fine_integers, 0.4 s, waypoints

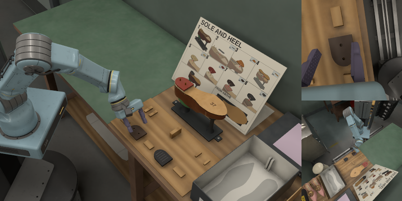R 541 -23 55, 46 -40 -79, -65 -76 0, 57. Base. Camera 752 -812 1073, -12 67 -73, 98 17 0
54138,-2295,5478,26033,-9647,8864,5716,0,0,0

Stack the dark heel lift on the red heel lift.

54048,-2395,2503,26027,-9648,8848,5717,5,-7,1
